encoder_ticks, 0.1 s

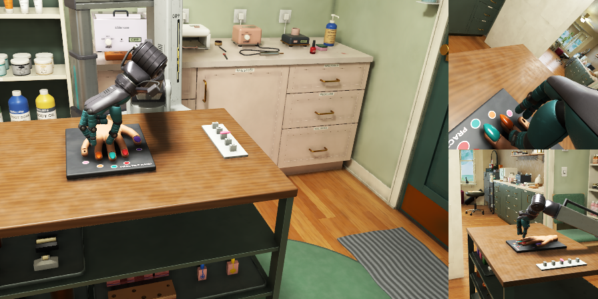R joints 29 114 254 -42 -94 60, 629 -466 71, -1 -14 -99, -17 -98 14, 26, tips 14 25 124, 23 65 123, 6 66 123, -8 32 78, -18 32 70. Torso joints 299. Camera 1547 -850 524, -68 59 -44, 63 78 6
2380,3341,254,1573,981,2735,26,14,25,124,23,65,123,6,66,123,-8,32,78,-18,32,70,299

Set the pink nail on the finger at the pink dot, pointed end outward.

2355,3369,231,1614,1007,2656,21,15,30,123,23,64,123,6,66,123,-9,31,77,-18,32,70,300
